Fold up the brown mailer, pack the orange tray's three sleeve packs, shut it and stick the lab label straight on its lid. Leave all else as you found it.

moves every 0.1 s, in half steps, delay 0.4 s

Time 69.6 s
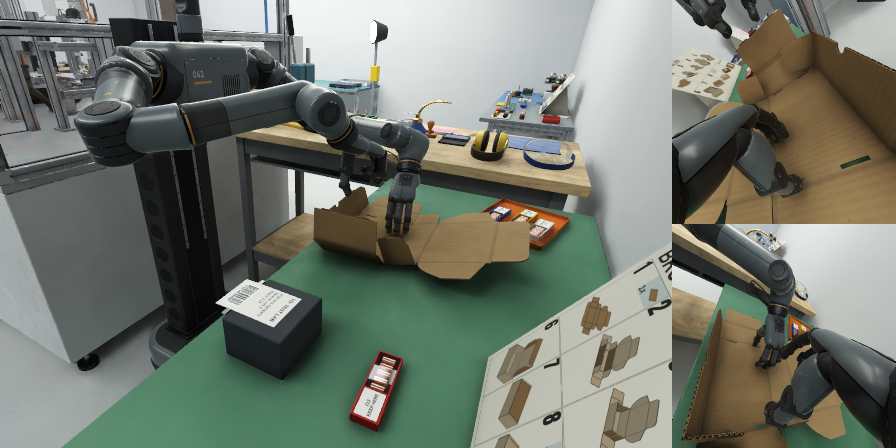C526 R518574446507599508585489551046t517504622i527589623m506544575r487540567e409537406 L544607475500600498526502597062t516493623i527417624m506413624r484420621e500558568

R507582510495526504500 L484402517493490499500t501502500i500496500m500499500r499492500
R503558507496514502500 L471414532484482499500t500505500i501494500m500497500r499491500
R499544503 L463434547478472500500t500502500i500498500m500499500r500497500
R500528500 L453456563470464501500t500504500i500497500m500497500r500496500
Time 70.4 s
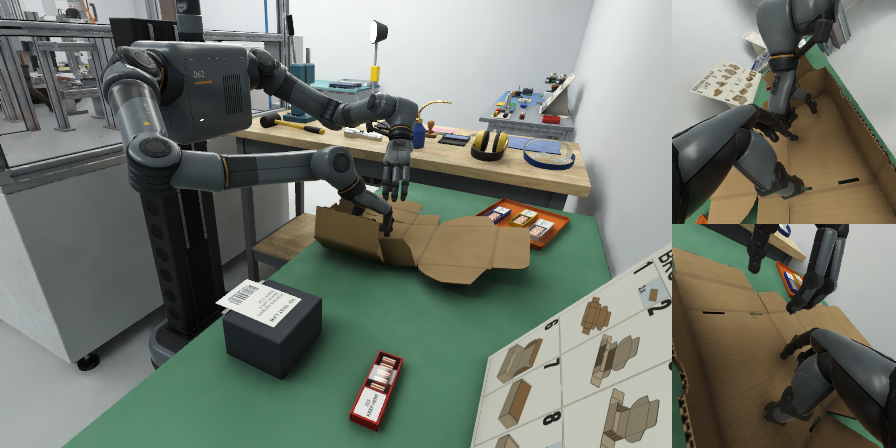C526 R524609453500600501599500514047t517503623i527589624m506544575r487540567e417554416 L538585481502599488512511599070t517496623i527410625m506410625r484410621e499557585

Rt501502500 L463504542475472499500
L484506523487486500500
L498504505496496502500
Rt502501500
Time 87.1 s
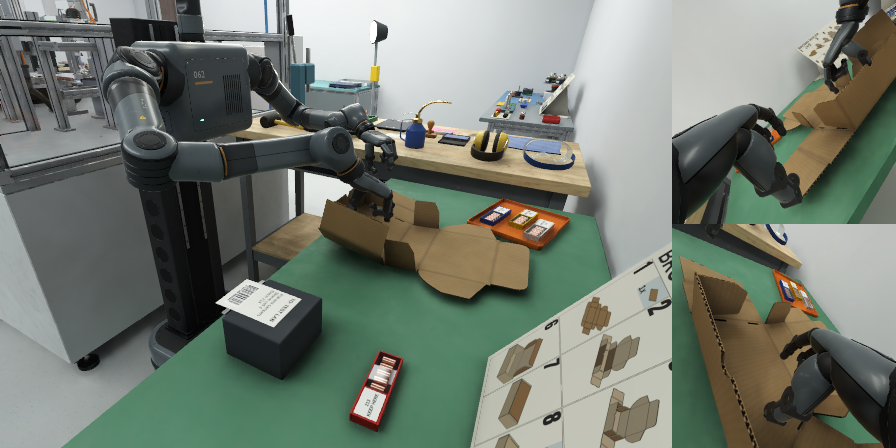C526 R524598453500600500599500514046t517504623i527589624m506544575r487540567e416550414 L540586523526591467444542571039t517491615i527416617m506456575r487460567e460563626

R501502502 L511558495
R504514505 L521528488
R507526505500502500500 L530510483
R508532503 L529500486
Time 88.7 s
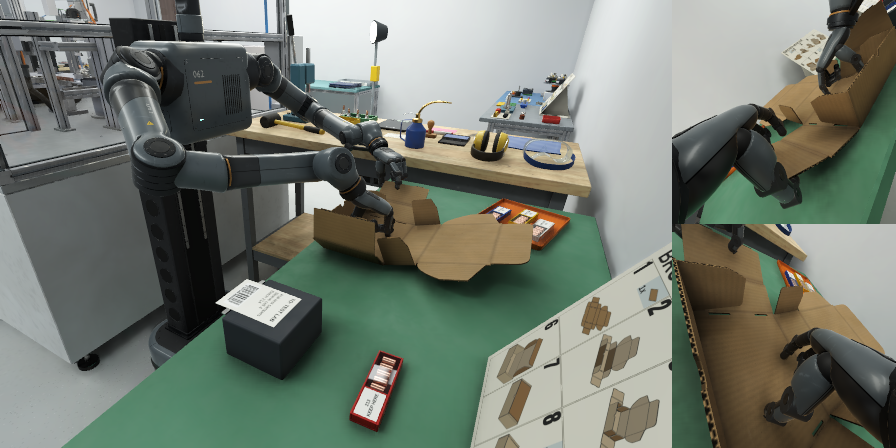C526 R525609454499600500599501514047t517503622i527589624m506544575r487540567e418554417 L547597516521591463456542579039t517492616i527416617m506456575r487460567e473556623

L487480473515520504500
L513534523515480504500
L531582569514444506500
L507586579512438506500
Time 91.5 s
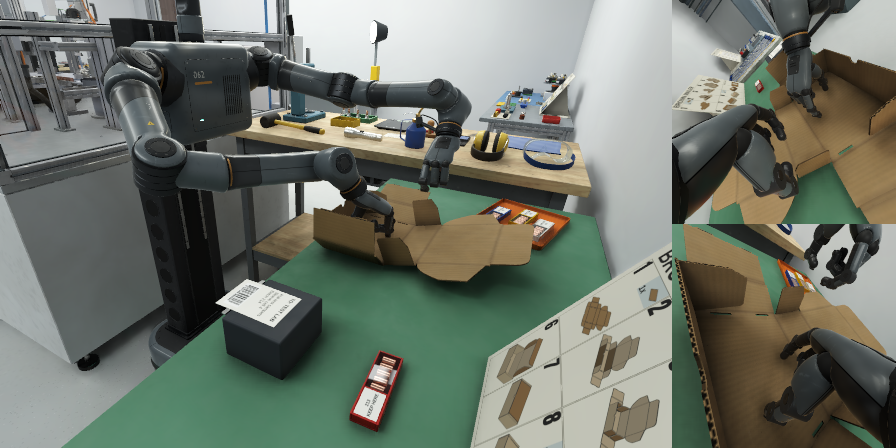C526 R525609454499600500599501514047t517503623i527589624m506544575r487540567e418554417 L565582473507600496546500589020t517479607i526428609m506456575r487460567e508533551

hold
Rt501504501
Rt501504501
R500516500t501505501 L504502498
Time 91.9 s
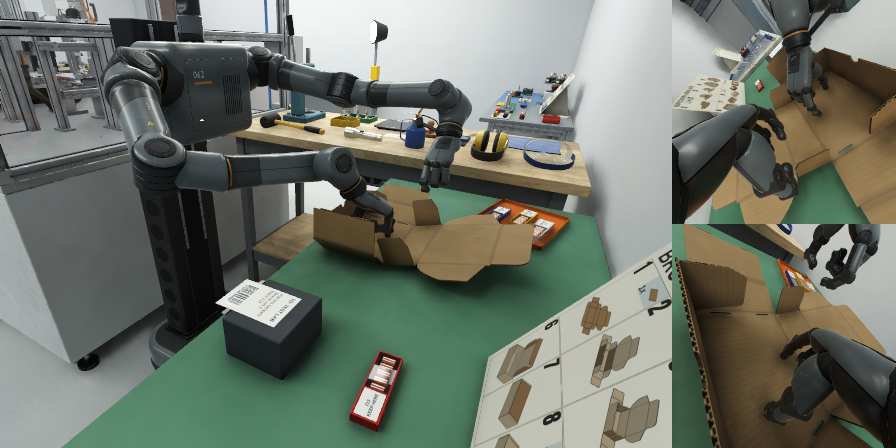C526 R525609454499600500599501514046t517504622i527589624m506544575r487540567e418554417 L565583473507600496546500589021t517480607i526428609m506456575r487460567e508532550

Re493514499 Le501502502
R497514499e492518497 L501500497e503508505
Re491524495 Le503514505
Re493526495 Le504516503
Re495530494 Le504520503
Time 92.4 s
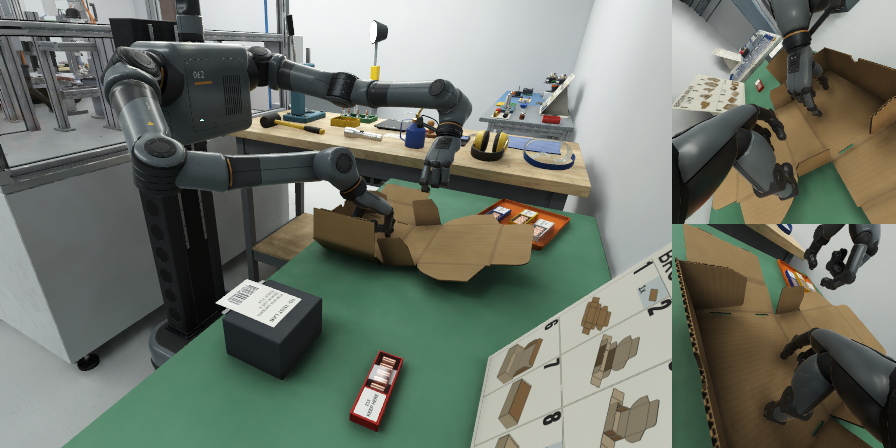C526 R525609454499600500599501514046t517504623i527589624m506544575r487540567e418554417 L565582473507600496546500589021t517480607i526428609m506456575r487460567e508532550

Re495530494 Le504522503
Re495530494 Le504522503
Re495530494 Le503520501
R499516498e495530494 Le502522499
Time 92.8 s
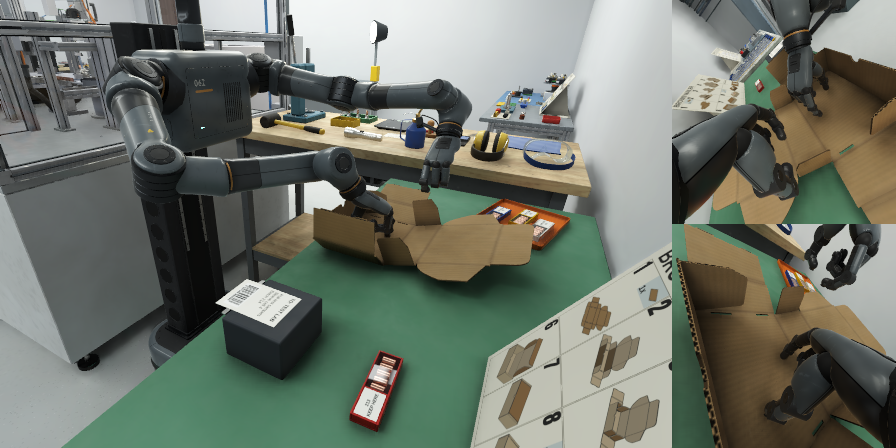C526 R525609454499600500599501514045t517505623i527589624m506544575r487540567e418557416 L565582473507600496546500589021t517480607i526428609m506456575r487460567e508535550

Re495528494 Le502518499
Rt502504500e494526496 L504504498e502514499
R499518498e494522496 Le500510500
L502504499
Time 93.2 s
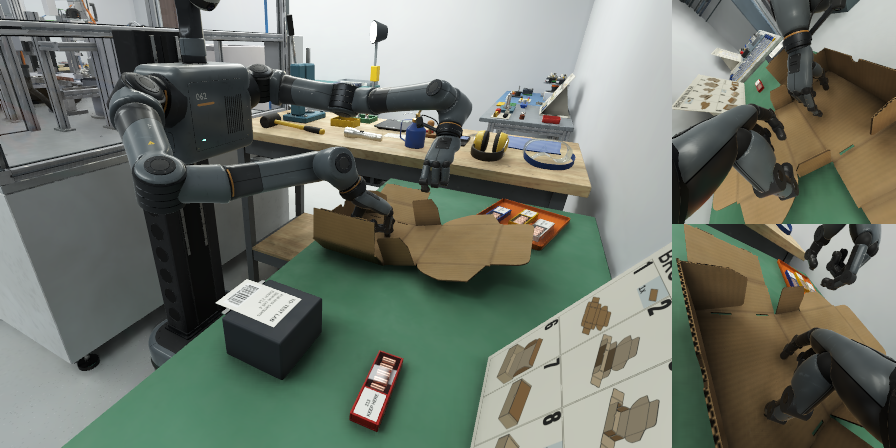C526 R525609454499600500599501514045t517505623i527589624m506544575r487540567e419562414 L565582473507600496546500589021t517480607i526428609m506456575r487460567e509540551

R498518501
Rt501505501
hold
Rt502505501
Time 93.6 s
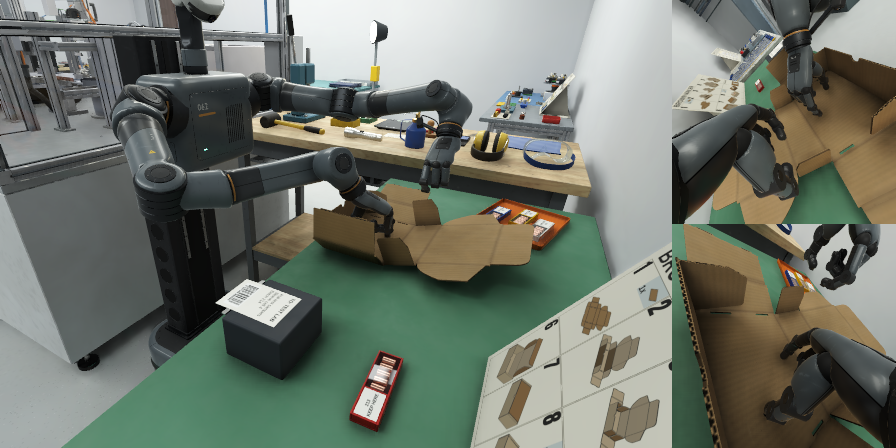C526 R525609454499600500599501514046t517504623i527589624m506544575r487540567e419565413 L565582473507600496546500589021t517480607i526428609m506456575r487460567e509543551

hold
L504510498496502502500
L505532497489508505500
L507550497484512508500
R500518500 L505550497489508505500
L504544498
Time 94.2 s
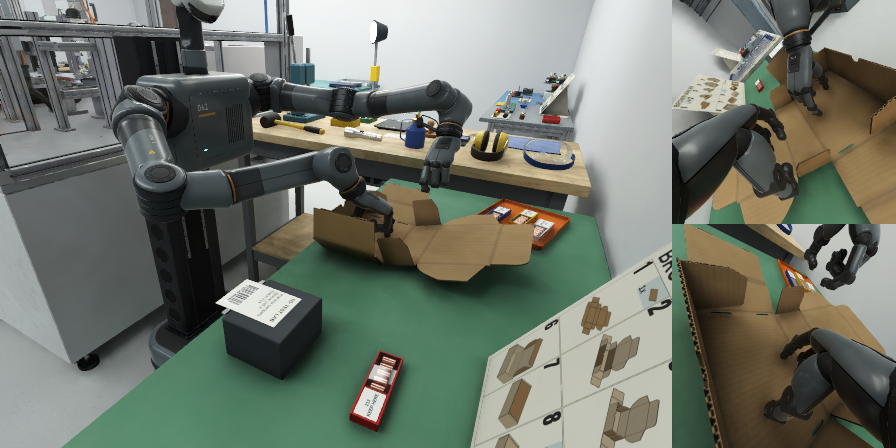C526 R525609454499600500599501514045t517505623i527589624m506544575r487540567e419565413 L565582473507600496546500589021t517480607i526428609m506456575r487460567e509543551

L502536499
L502526499500500500500
L502514499
Rt502504500
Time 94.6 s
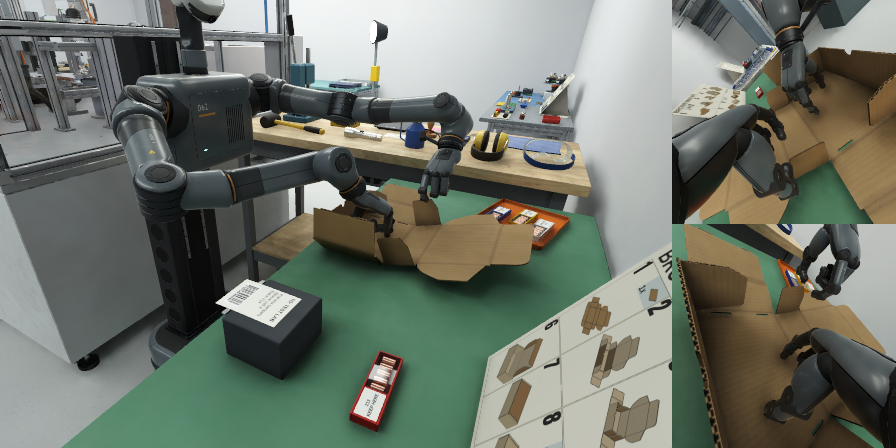C526 R525609454499600500599501514045t517505623i527589624m506544575r487540567e419565413 L566591472503599487551510585021t517480607i526428609m506456575r487460567e508546547

hold
Lt500496500i500504499
Lt500495500i499505499
Li500505500
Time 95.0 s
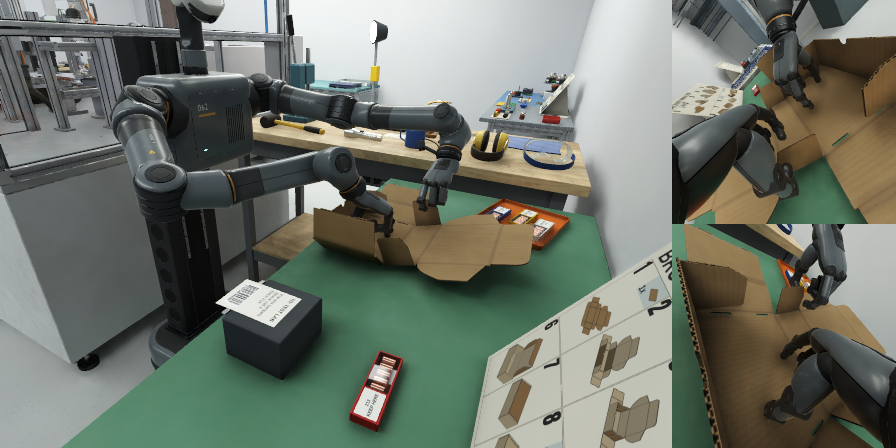C526 R525609454499600500599501514045t517505623i527589624m506544575r487540567e419565413 L566596472503599487551510585021t517480607i526428609m506456575r487460567e508548547

Li500505500
Rt502505501 Lt500498500i500505500
Li500505500
Lt500497500i500505500
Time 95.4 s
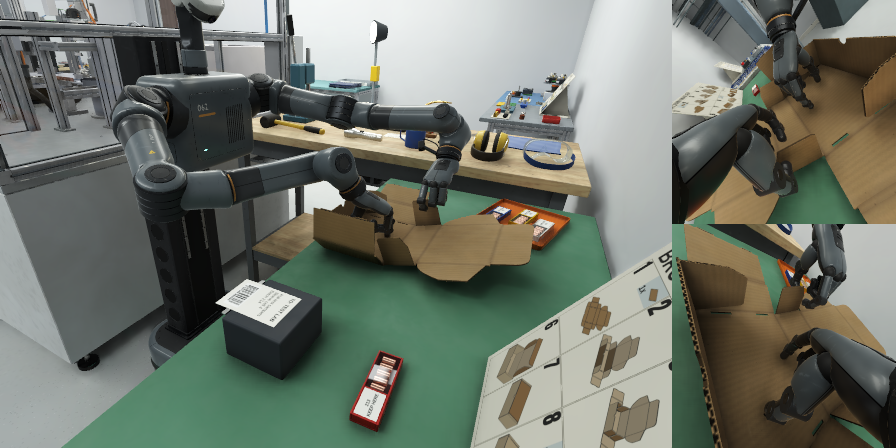C526 R525609454499600500599501514045t517505623i527589624m506544575r487540567e419565413 L566596472503599487551510585016t517476607i526432609m506456575r487460567e508549547

Lt500497500i500505500
Lt500496500i500505500
Lt500496500i500505500
Li500505500
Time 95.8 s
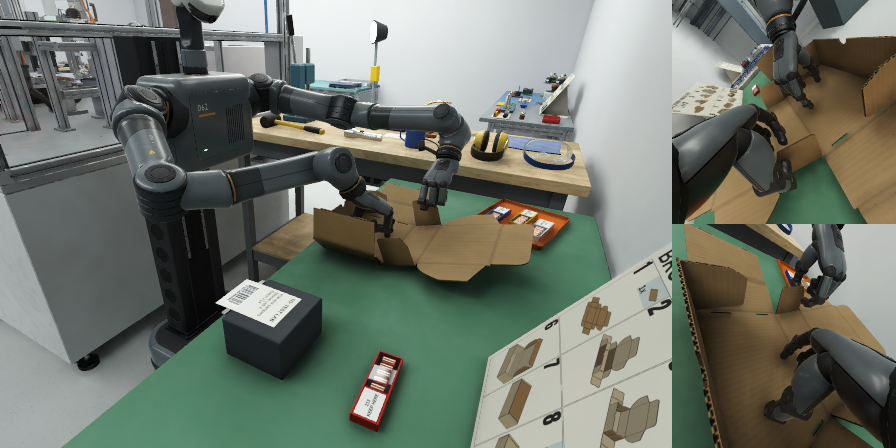C526 R525609454499600500599501514045t517505623i527589624m506544575r487540567e419565413 L566596472503599487551510585010t517473608i525438609m506456575r487460567e508549547

Lt500497500i500505500
Lt500496500i500505500
Lt500495500
Lt500495500
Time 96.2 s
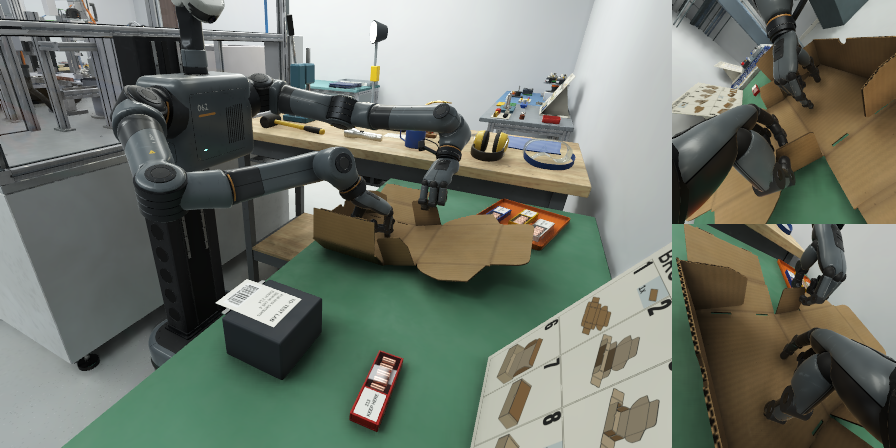C526 R525609454499600500599501514045t517505623i527589624m506544575r487540567e419565413 L566596472503599487551510585003t517469608i525444609m506456575r487460567e508549547

Lt501495497i500505496m500500499r500500499
Lt502488493i499512491m500500497r500500497
Lt503481488i498518485
Lm500500497r500500497
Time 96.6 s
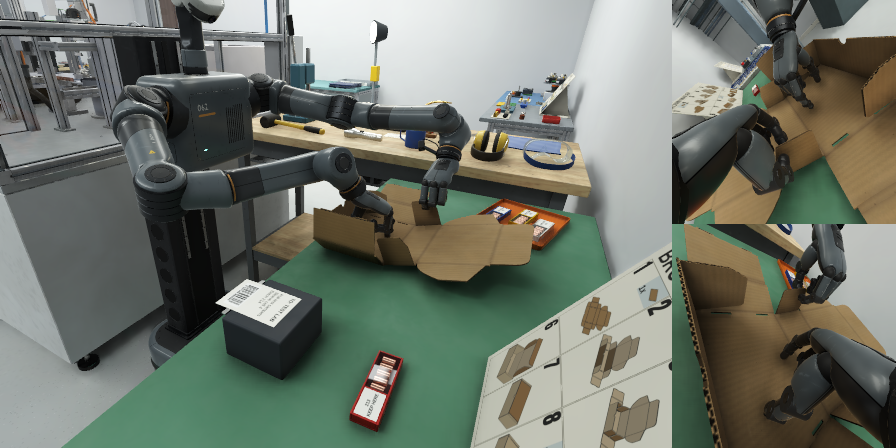C526 R525609454499600500599501514045t517505623i527589624m506544575r487540567e419565413 L566596472503599487551510585000t517466608i524449609m506456575r487460567e508549547

Lt504479488i499519486m500500497r500500497
Lm500500497r500500497
Lm500500497r500500497
L499502498501502497500t504479487m500500497r500500497
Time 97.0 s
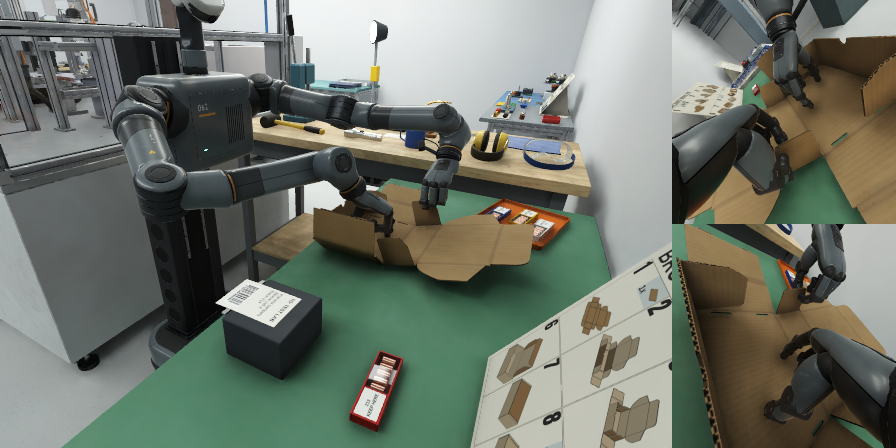C526 R525609454499600500599501514045t517505623i527589624m506544575r487540567e419565413 L566596472503599487551510586000t517465608i524450608m506456572r487460564e508549547

L488500499506498490500
L477500502512496483500m500500497r500499498
L465500510504498480500
L459502517494500483500
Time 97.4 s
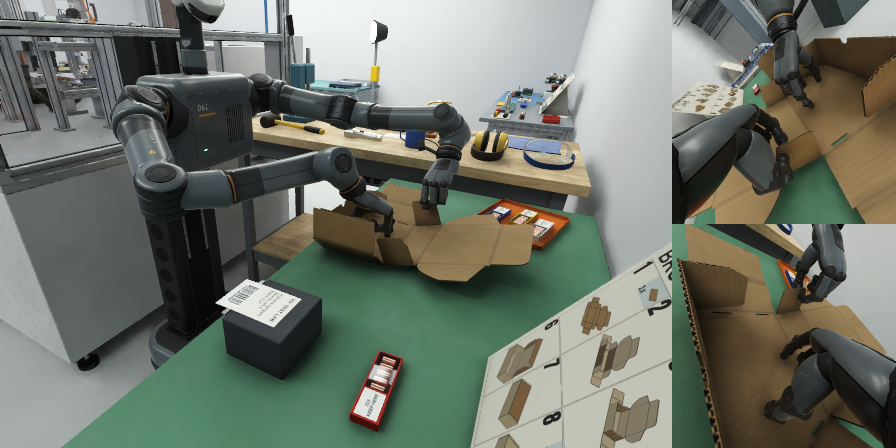C526 R525609454499600500599501514045t517505623i527589624m506544575r487540567e419565413 L566596472503599487551509586000t517465608i524450609m506456568r487460560e508549547

L457508521492502484500i499519484m500499498r500499499
Rt502504500 L457514521491504486500
L458522518491504486500
L459526517491504486500t505480489i499520482r500499499e486514567
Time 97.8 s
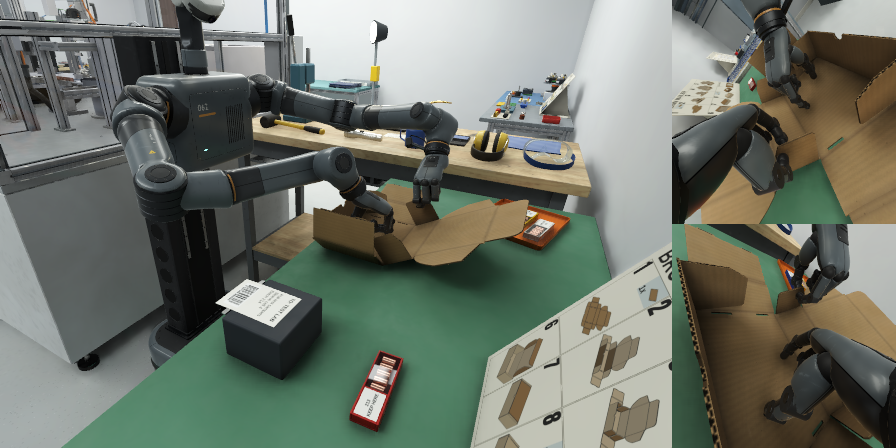C526 R525609454499600500599501514046t517505623i527589624m506544575r487540567e419565413 L561594474517598491548500588000t517465607i524450610m506456565r487459558e510553561

L463530516493504486500e485514556
Rt502505501 L468532513494502487500
L476532509496502491500
L484530503497504495500
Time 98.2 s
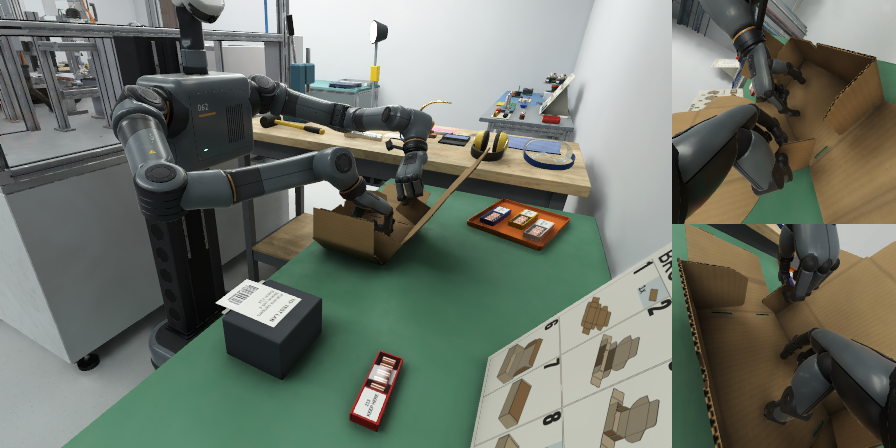C526 R525609454499600500599501514046t517504623i527589624m506544575r487540567e419565413 L553595479531594483548500588000t516465607i524449611m506455563r487458557e508559579

L490524498499504498500
hold
Rt503505500 L500512496
hold
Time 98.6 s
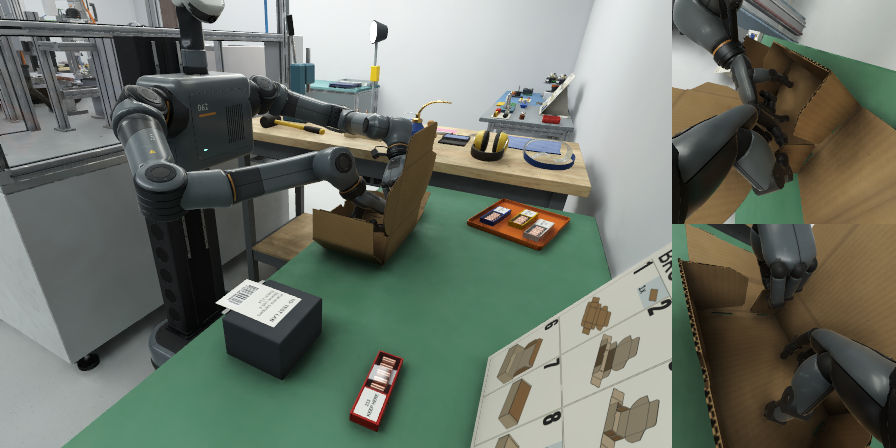C526 R525609454499600500599501514046t516504623i527589624m506544575r487540567e419565413 L548599482540589478548500588000t517465607i524449611m506455563r486457556e505562590

R499514498t502504499i500498497
R496488497504492494500t501504498i500497500
R494452496506484488500t501510500i499489500m500500498r500500498 Lt503480490i498520480
R492410493508478485500t501519499i499480498m500500497r500500497 Li499519483
R488388493510472484500t501523497i498476495m500500497r500500497
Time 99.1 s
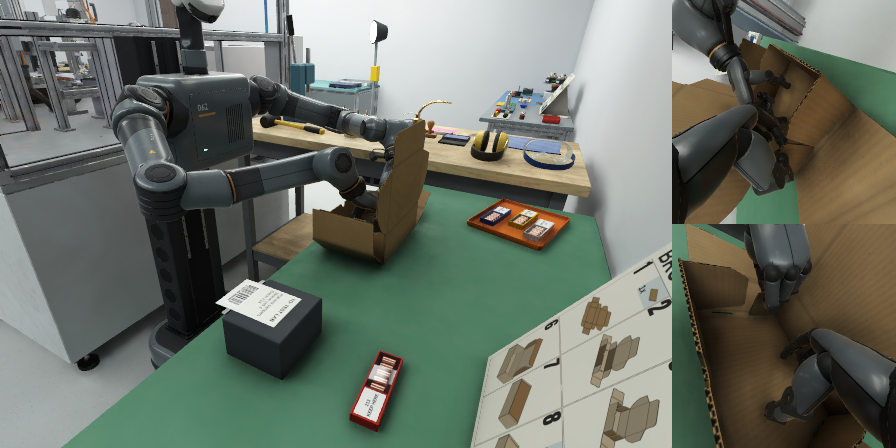C526 R525609454499600500599501514045t516505622i527589624m506544575r487540567e419565413 L547600482541588477548501588000t517465607i524449611m506455563r486457556e504563592

R486386489512468483500t500492496i501507494m500500502r500500502
R482388482512466483500t499490489i501512492
R475400467510468484500t499492488i501508490
R468410453510468484500t500501499i500499499m500500499r500500499
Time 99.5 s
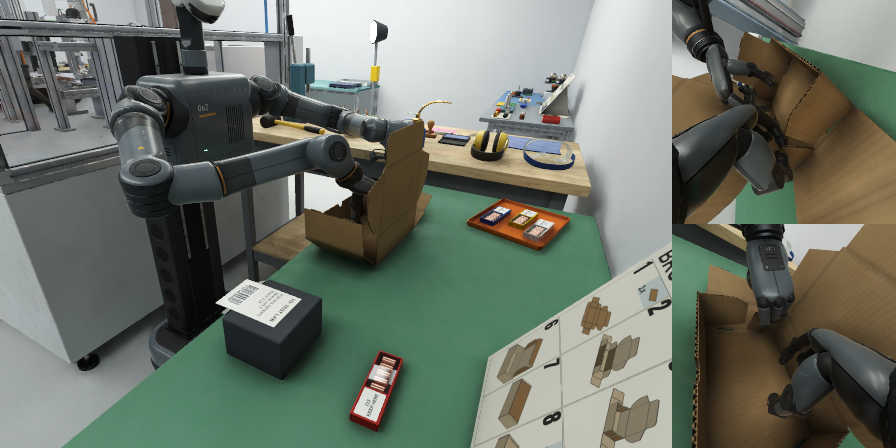C526 R524596453506600505596492527022t518519622i526572622m506544572r487540564e416562410 L547600481540589477549501587000t517464607i524451609m506455563r486457556e504563591

R461434432511468486500t500496500i500502499m500500501r500499500
R455456415513466485500t500500498i500501499m500500501r500500501
R453484403513466485500t500508496i499492496m500500499r500500499
R454502396511466486500t500499498i500501498m500501500r500501500
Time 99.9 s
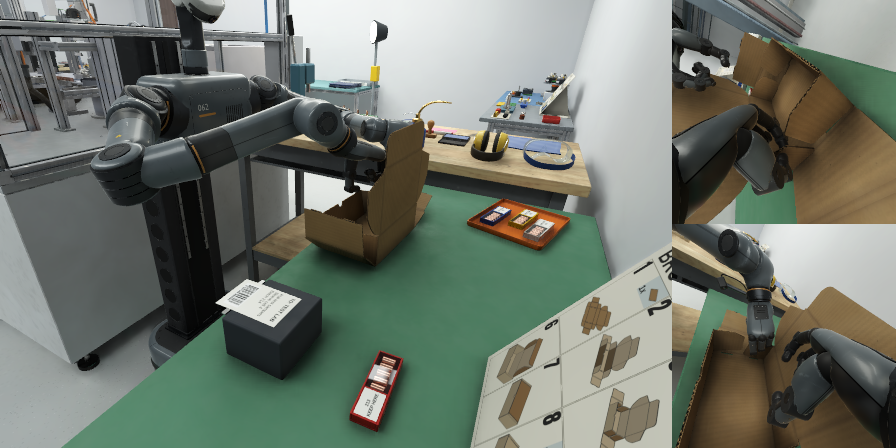C526 R519573448517597516585478548028t517516610i527577611m506544575r487540567e409554405 L547600481540589477549501587000t517464607i524451609m506455563r486457556e504563591

R459520391511468486500t500498500i500502500
R463532391511468486500t500498498i500503499m500500501r500500501e512514506
R467534403509470487500
R473526422506476490500t500501498i500499499
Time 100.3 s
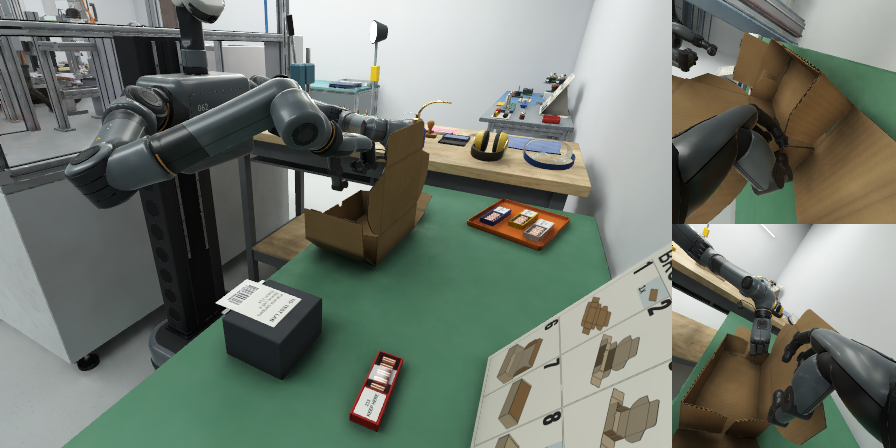C526 R510565430523593529567463564024t517519610i526574610m506544574r487540566e401554403 L547600481540589477549501587000t517464607i524451609m506455563r486457556e504563591

R485516456505486496500
R495506485 Lt504481491i499519482
hold
hold
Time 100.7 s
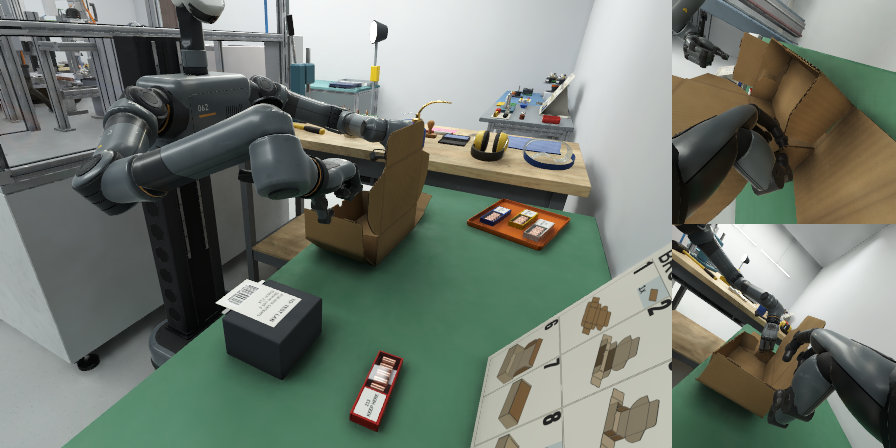C526 R501570409526587542546451574027t517517608i527576609m506544575r487540567e402558404 L547600481540589477549501587000t517464607i524451609m506455563r486457556e504563591

hold
hold
R502502499
R504502498
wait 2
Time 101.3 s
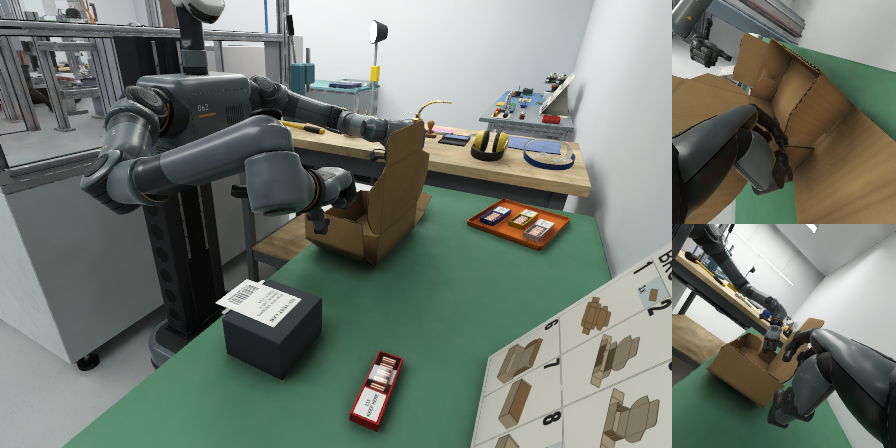C526 R500572405525586544543450575027t517517608i527576609m506544575r487540567e405558405 L547600481540589477549501587000t517464607i524451609m506455563r486457556e504563591

hold
Rt500499500i500501501
Rt500496506i500506508m500501509r500499504
Rt499487514i501517515m500512532r501499521
Rt499477514i502521513m500541546r499523547
Rt500477508i502520505m500554537r496558548
Rm500545516r495560530
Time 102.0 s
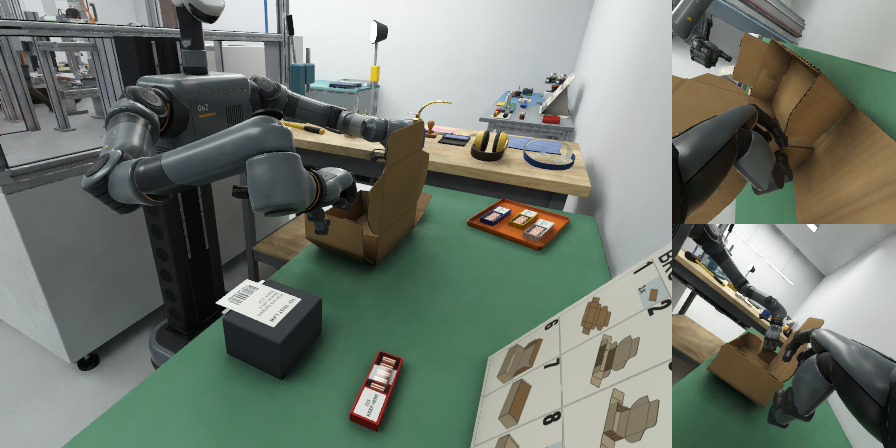C526 R500572405525586544543450575027t517517608i527577609m506544575r487540567e405558405 L547600481540589477549501587000t517464607i524451609m506455563r486457556e504563591

Rt501493499i501505499m500527502
Rt500497499m500513499r498518498
Rr499509498
Li499519481
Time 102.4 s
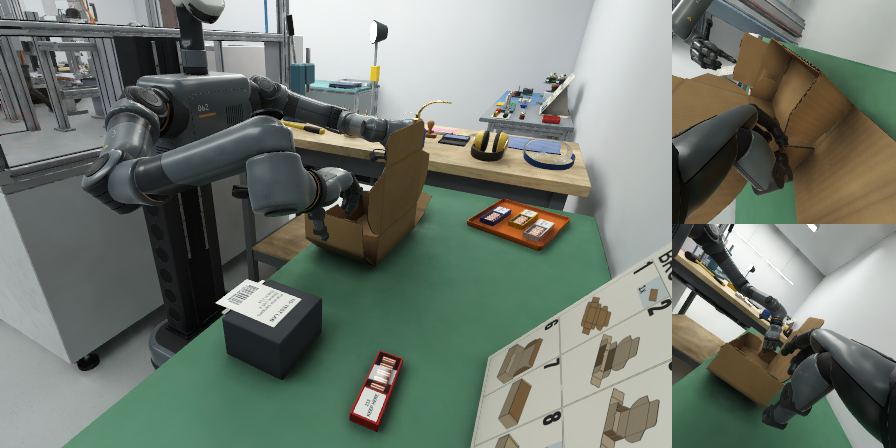C526 R500572405525586544543450575079t516494623i529601625m506579623r486562615e405558405 L547600481540589477549501587000t517464607i524451609m506455563r486457556e504563591

hold
Rr500501500
hold
hold
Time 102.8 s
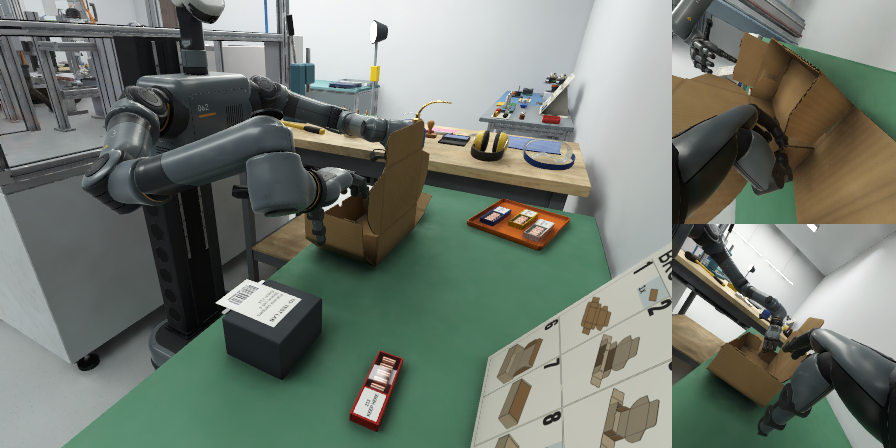C526 R500572405525586544543450575096t517487622i529606624m506607624r482605621e405558405 L547600481540589477549501587000t517464607i524451609m506455563r486457556e504563591

hold
hold
hold
hold
Lt505481492i499520480
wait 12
R478554506515506490500t500509502i500498501m500496500r500497500
R461600516531512481500t500514502i499492501m500491500r501491500
R481590529530508483500t500516501i499489501m500487500r501488500e449572518
R515548541521502488500t500512500i499488500m500487500r501488500e493540519
R536522552t500510500i499489500m500487501r501488500
R538508555502500499500t500512500i499489500m500502501r501488500
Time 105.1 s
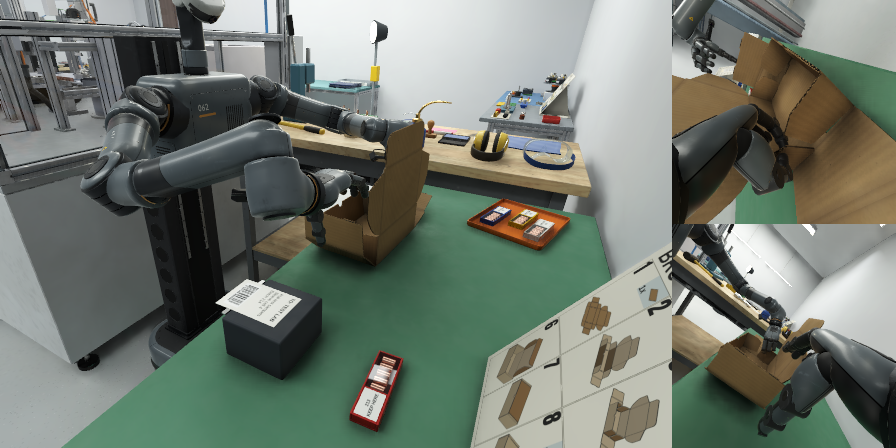C526 R499576406528584547543445572096t517489622i529605624m506606624r482606621e402561405 L547600481540589476549501587000t517464607i524451609m506455563r486457556e504563591

R534500552500500500500t500507500i499489500m500506500r501488500
R533500551t500505500i500499500r500495500
R534500552t500503500i500504500r500495500
R534502552r500496500e516504506
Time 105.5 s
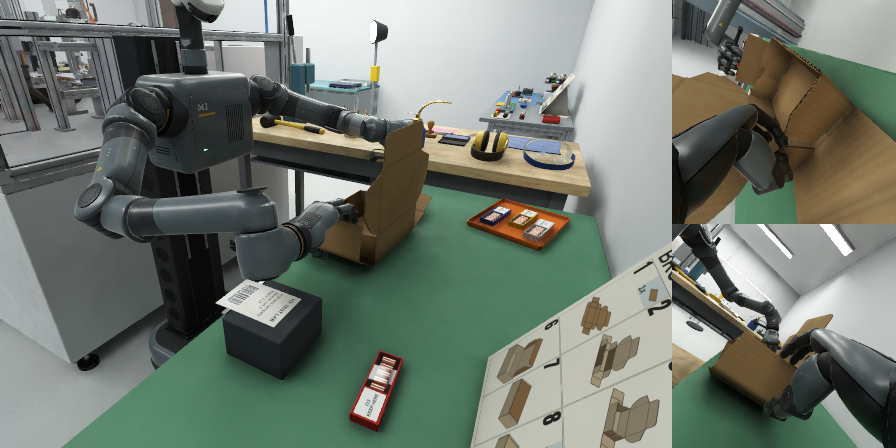C526 R499588415538572558539431560068t517507624i528590625m506591624r483591621e397573409 L547600481540589476549501587000t517464607i524451609m506455563r486457556e504562591

R529506542t500504499i500494499m500497500r500503500
R524518535497500504500t500504499
R519524526486500511500t500501500i499490499m500495500r500502500
R514524520475500517500t500499501i499492500m500494500r500499500
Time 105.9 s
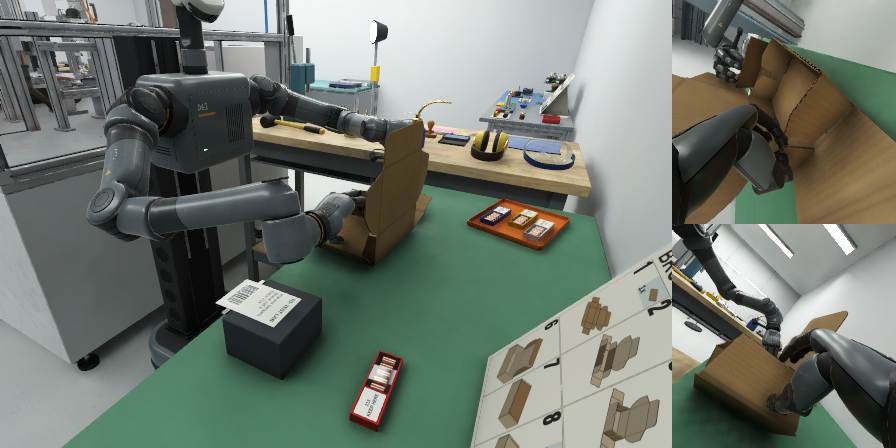C526 R507588426538572558539430560060t517515624i527585625m506597624r484581621e400575411 L547600481540589477549501587000t517465607i524451609m506455563r486457556e504562591

R510526517467500523500t500497502i499493500m500494500
R510532515460500528500t500495502i499493500m500494500r500498500
R509538514457500530500t500493503m500494500
R510548515455502531500t500492504m500494500r500498500
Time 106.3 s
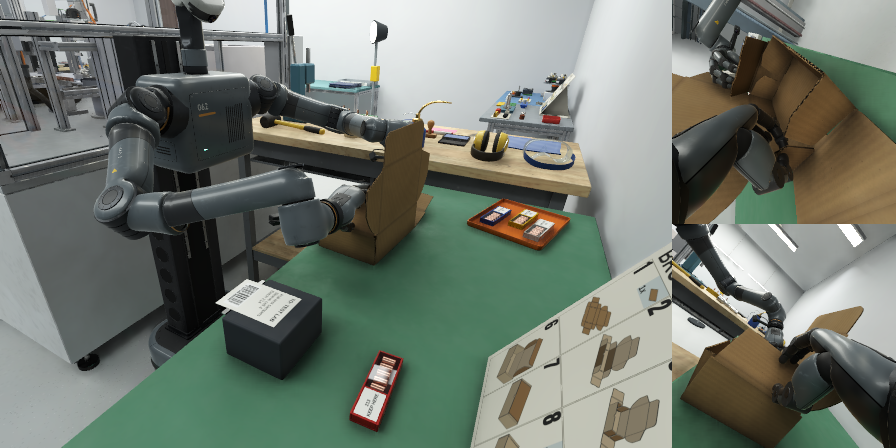C526 R512588434535577554541436564040t518530620i526579624m506594624r484583621e403573410 L547600481540589477549501587000t517465607i524451609m506455563r486457556e504562592

R506560513457502530500t500492504i500497499m500495500r500498500e530468499
R504574509460500528500t500497503i499491498r500498500e531480505
R506504495511500495500t500492505i499494500m500499500e492514502 L507506497501500502500 B500500500
R508506494509500496500t499488506i500496500m500502500 B500500500
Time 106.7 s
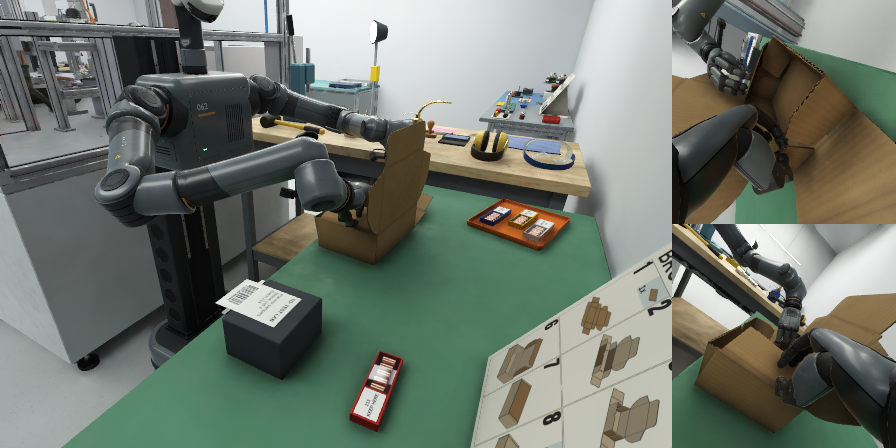C526 R513590435519594529551465579023t518540617i526571624m506586624r484581621e408564408 L547600481540589477549501587000t517465608i524451609m506455563r486457556e504562591

R507508492r500499500
Rt499493504i500498500m500499500
R497516495t499493502i500500501r500499500
Rt499494502r500499500 L504506498
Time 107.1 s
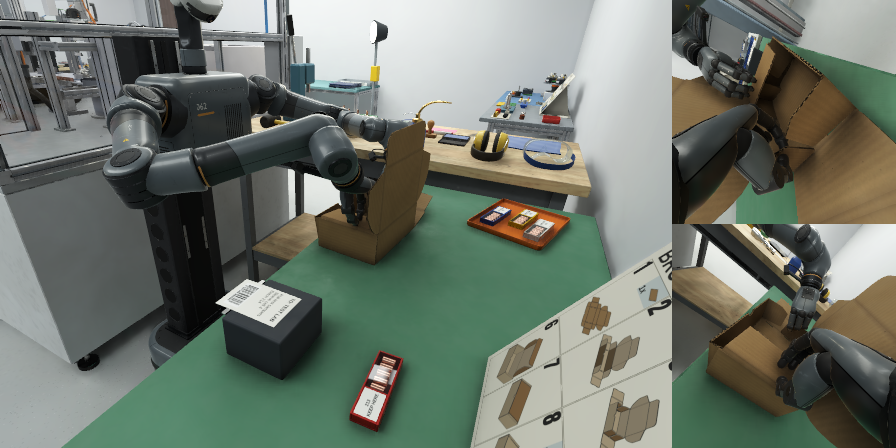C526 R514591436507600506555491583020t518540617i526570624m506581624r485579621e413557407 L547600482540589476549501587000t516465608i524452609m506455563r486457556e504563591

R497516495501500502500i500500499m500499500r500499500
R491512500504500503500t499489503i500503500m500498500 L505504497
R484510503506500504500t499484503i501507500m500497500 L507502497503500501500
Rt500481503i501509501m500497500 L507500497504500503500
